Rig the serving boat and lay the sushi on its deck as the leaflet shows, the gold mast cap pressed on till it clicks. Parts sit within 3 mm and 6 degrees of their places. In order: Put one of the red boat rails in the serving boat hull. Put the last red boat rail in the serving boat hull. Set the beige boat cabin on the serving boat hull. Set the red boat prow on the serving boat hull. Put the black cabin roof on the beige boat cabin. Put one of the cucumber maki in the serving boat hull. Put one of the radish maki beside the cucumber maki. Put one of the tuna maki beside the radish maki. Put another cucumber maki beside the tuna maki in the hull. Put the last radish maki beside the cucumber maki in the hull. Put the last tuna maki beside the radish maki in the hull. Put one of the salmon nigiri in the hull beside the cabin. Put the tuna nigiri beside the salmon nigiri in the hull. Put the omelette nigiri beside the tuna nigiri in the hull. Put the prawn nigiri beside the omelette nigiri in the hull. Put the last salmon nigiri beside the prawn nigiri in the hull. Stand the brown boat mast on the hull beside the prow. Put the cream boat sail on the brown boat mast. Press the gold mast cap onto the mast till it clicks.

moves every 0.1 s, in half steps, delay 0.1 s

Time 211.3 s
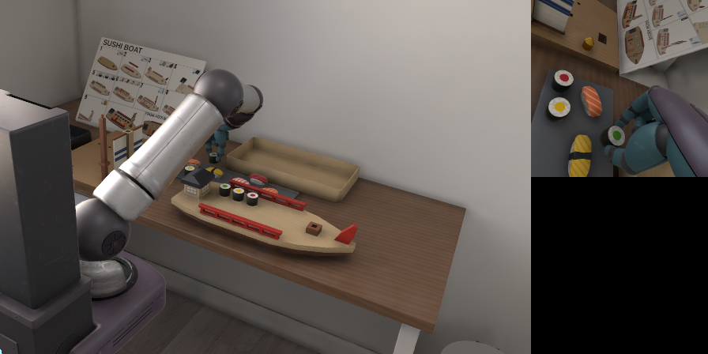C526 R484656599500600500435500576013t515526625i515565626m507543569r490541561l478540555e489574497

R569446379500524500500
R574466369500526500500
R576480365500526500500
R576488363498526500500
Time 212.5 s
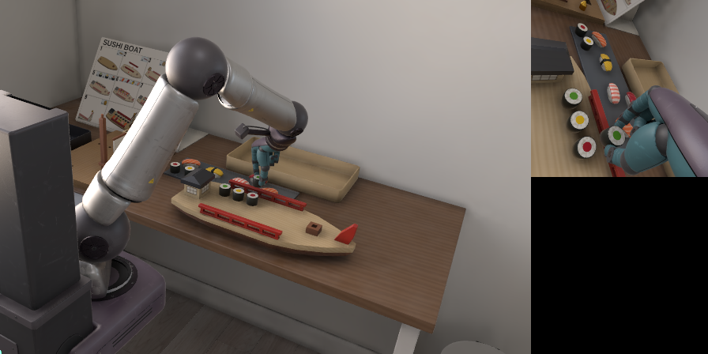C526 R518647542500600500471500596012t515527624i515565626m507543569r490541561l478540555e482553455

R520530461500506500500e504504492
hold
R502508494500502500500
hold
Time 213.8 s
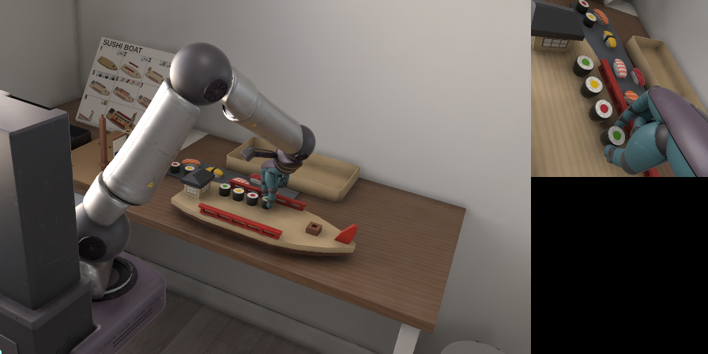C526 R522656536500600500475500597012t515527624i515565626m507543569r490541561l478540555e485555454

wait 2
R498500500
Rt500504499i500497499
Rt500501500i500499500
Rt500499500i500501500
Rt500497500i500503500
Rt500495500i500505500
Rt500493500i500509500m500500502r500500502l500500502
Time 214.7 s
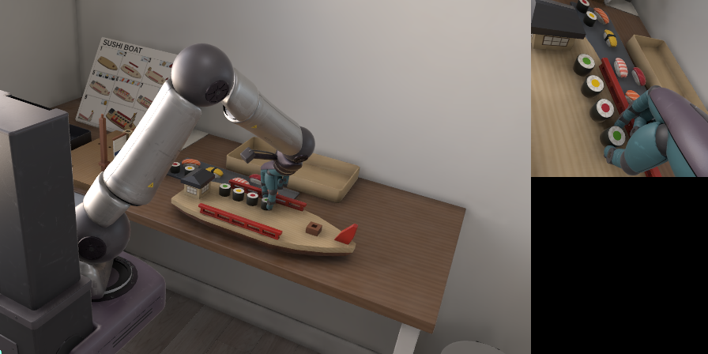C526 R522657536500600500475500597015t515525625i515566626m507543569r490541561l478540555e485555454

Rt500497500i500506500l501499503
Rm500500504
Rt500501500i500499500m499500504r500500502l501499502
Rr500500502
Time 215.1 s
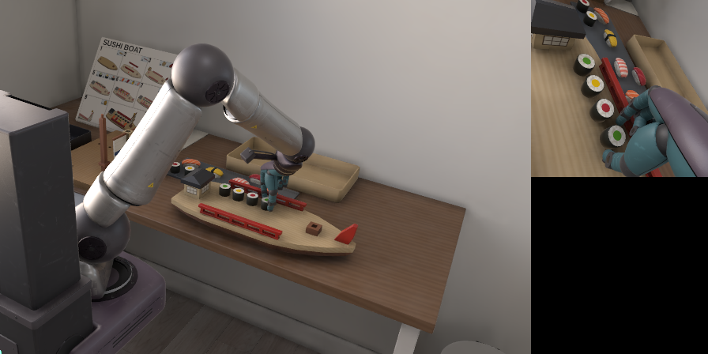C526 R522657536500600500475500597023t515521625i515573626m507543572r490541563l479539558e485555454

Rl500500501
Rr500500501l500500501
Ri500500499r500499501
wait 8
R498484498
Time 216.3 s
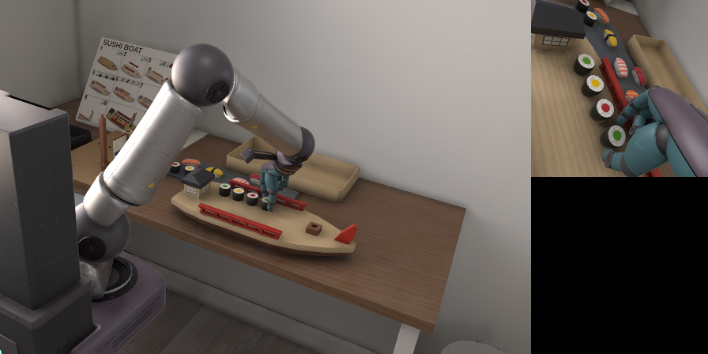C526 R522657536500600500475500597022t515521625i515573625m506543574r490540566l479539560e485555454

R496466500
R486446509500498500500
R471436525
R444446554500496500500
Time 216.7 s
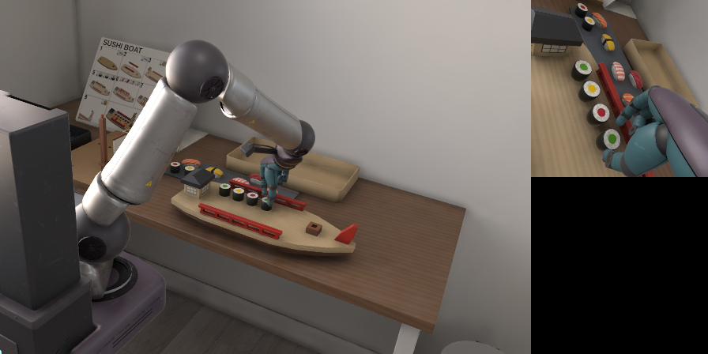C526 R520650537500600500474500597022t515521625i515572625m506543574r490540566l479539560e481553454

R416466578500494500500
R398486596500492500500
R387500603500492500500
R385506605502492500500
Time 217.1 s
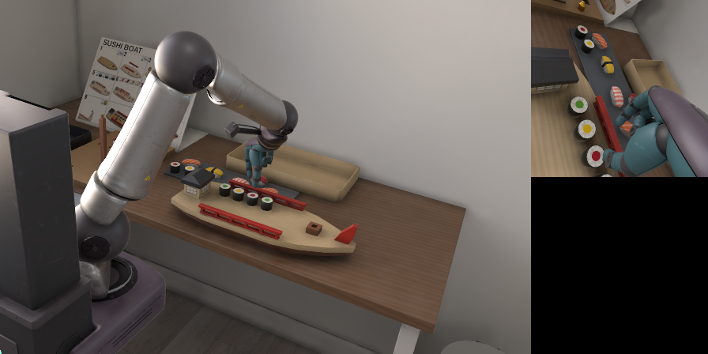C526 R507647550500600499471501596022t515521625i515573625m506543574r490540566l479539560e478552459

R385508607502492500500
R385510607502492500500
R385512607500492500500
R385516605500492500500
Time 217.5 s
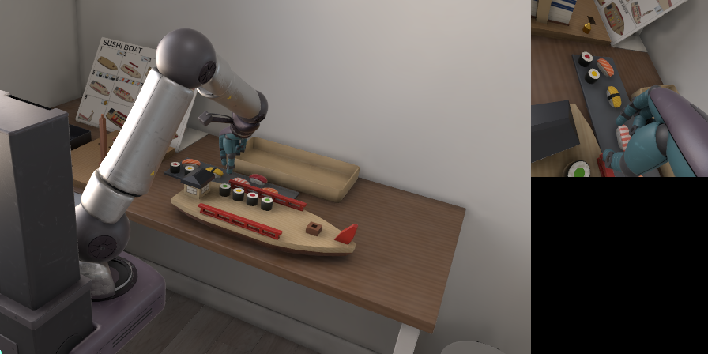C526 R489648567500600500467500594022t515521625i515573625m506543574r490540566l479539560e477553469

R387522605502492500500
R394536599502492500500
R404548590502494500500
R427556567
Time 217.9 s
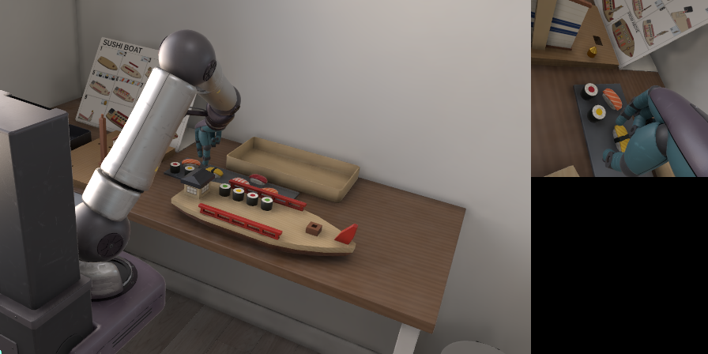C526 R473653582500600500463500593022t515521625i515573625m506543574r490540566l479539560e476557482

R452556542502496500500
R475540519
hold
R496508502
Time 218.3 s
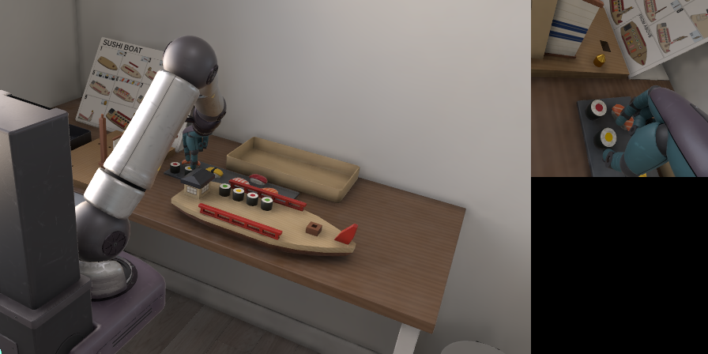C526 R467660588500600500462500592022t515521625i515573625m506543574r490540566l479539560e476561489

R500502500500500500500
R500500498
hold
R500500498
R500510498
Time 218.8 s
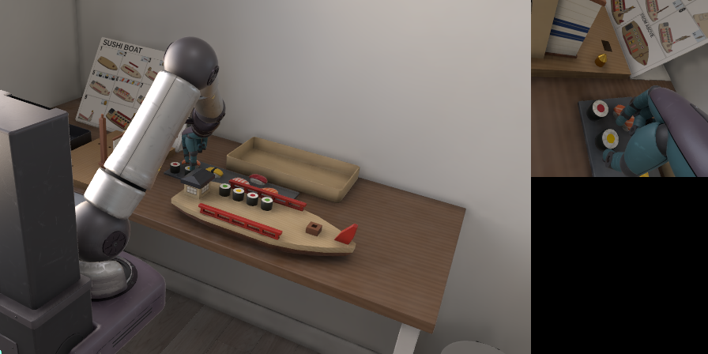C526 R466661588500600500462500592022t515521625i515573625m506543574r490540566l479539560e476561489

R500520498
R500528498
R500526498
R502520498
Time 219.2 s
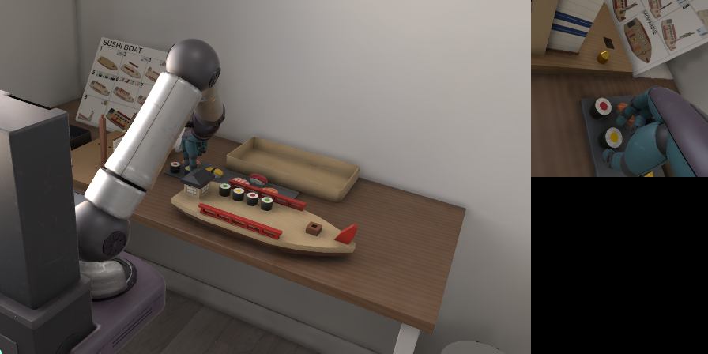C526 R466664588500600500461500592022t515521625i515573625m506543574r490540566l479539560e478563491

hold
hold
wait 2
Rt500506500i500496500
hold
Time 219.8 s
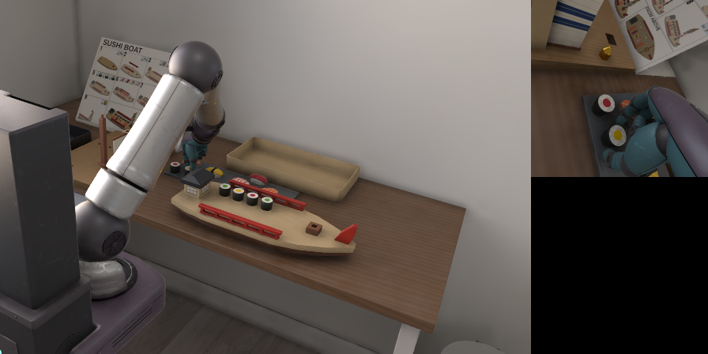C526 R467666588500600500462500592022t515521625i515572625m506543574r490540566l479539560e478564491

hold
Rt500505500i500496500
Rt500505500
Rt500502500i500499500
Rt500504498i500497499m500500498r500500498l500500498
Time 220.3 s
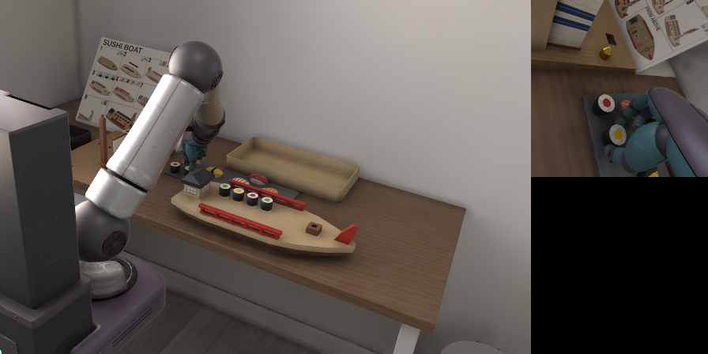C526 R467666588500600500462500592014t515528625i516569626m506543574r490540566l479539560e478564491

Rm500500497r500500497
R500488498t500505499i500494499l501500497
R500470498m500500497r500501498
R508444490r500501498l500501498
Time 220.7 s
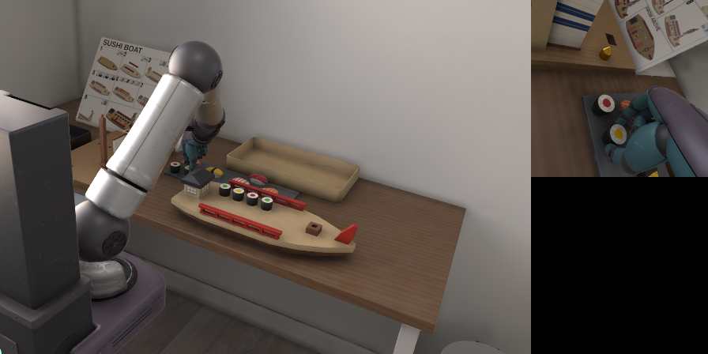C526 R467665588500600500462500592013t515528624i515568625m506543571r490540563l479539557e478563491

R521420477500502500500m500501498r500501498
R544412458500504500500
R567416437500506500500
R588434420500506500500
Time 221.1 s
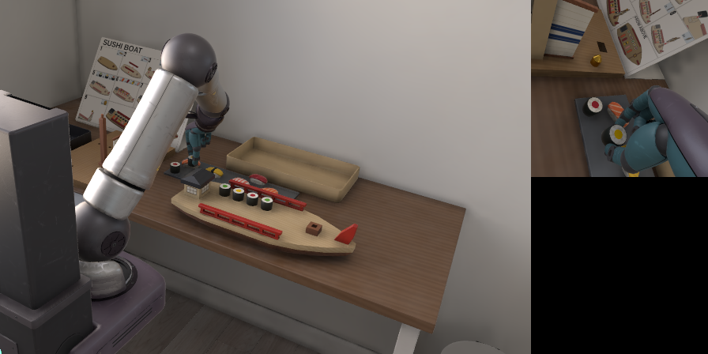C526 R472653583500600500463500593012t515528625i515568625m506544569r490541561l478540556e475558483

R600454408500506500500
R606470401500506500500
R609484399500506502500
R611490397500508502500
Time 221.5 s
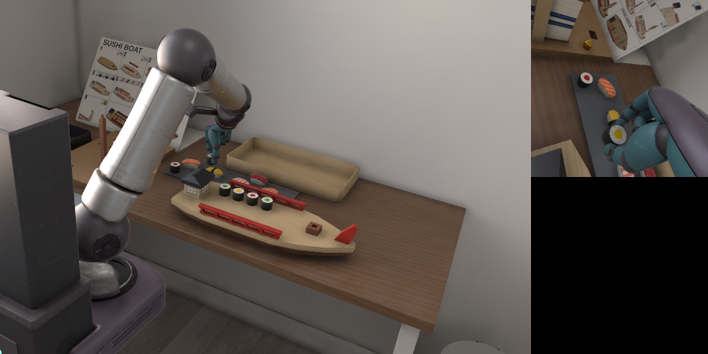C526 R488647569500600500466500594012t515529625i515567625m506544569r490541561l478540556e477554470

R611494399
R611496397498508500500
R611496397
R611496397500508500500
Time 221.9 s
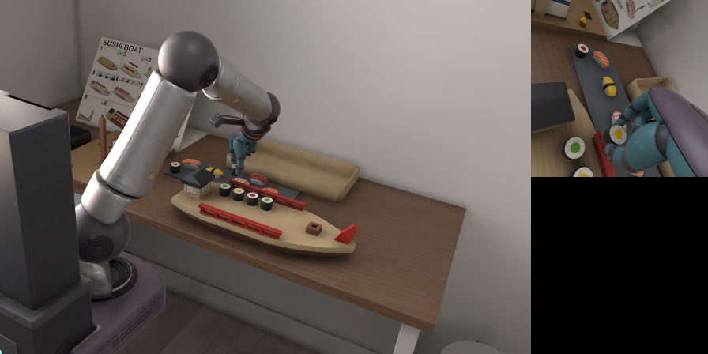C526 R505646554500600500470500595012t515529625i515567625m506544569r490541561l478540556e479553461

R611496399500506500500
R606502401500508500500
R602512404
R586524418500506500500
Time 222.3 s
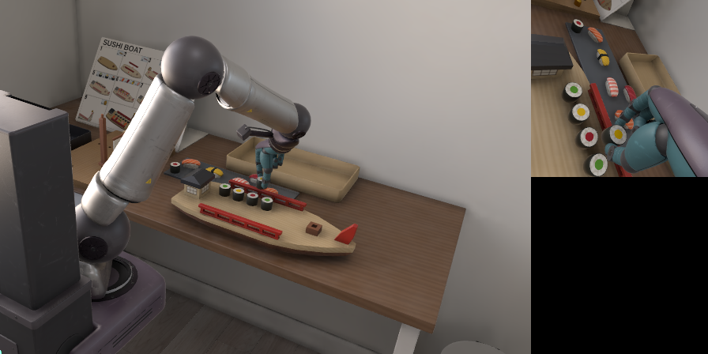C526 R522646539500600500473500596012t515529625i515567625m506544569r490541561l478540556e482554454

R563534439
R538532462
R519522481
R506510492498500498500
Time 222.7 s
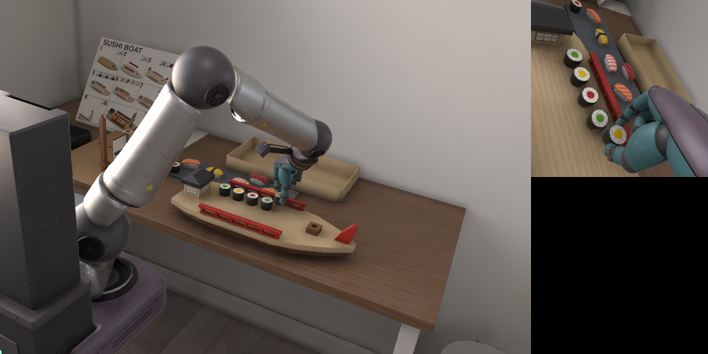C526 R530651531499600501475499597012t515529625i515567625m506544569r490541561l478540556e486556452

hold
hold
hold
R500512498
R500524496
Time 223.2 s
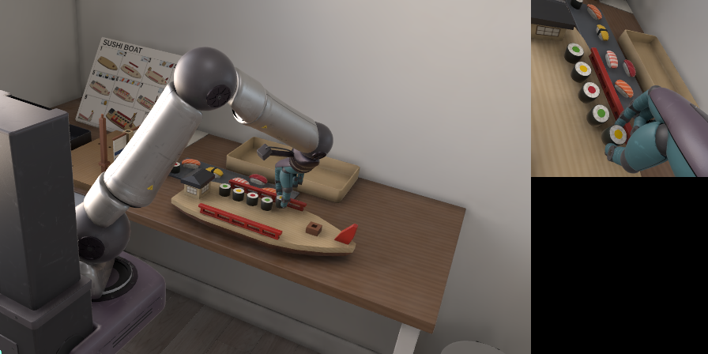C526 R530652531500600500475500597012t515529625i515567625m506544569r490541561l478540556e487556452

R500530496
R500526498
R498516498
hold
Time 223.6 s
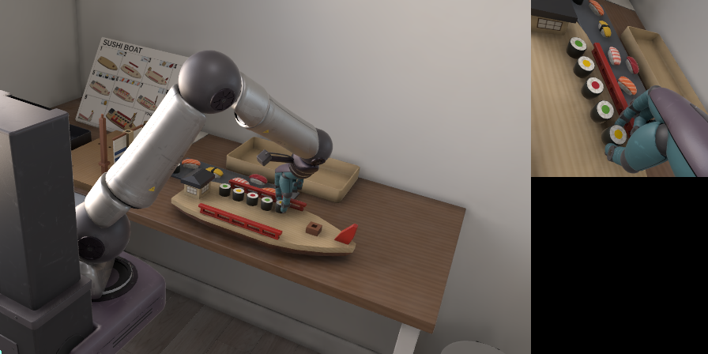C526 R531656531500600500475500597012t515529625i515567625m506544569r490541561l478540556e489558452

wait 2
Rt499503499i500497499
Rt500501500i500499500
Rt500499500i500501500
Rt500497500i500503500
Rt500495500i500505500
R500500500
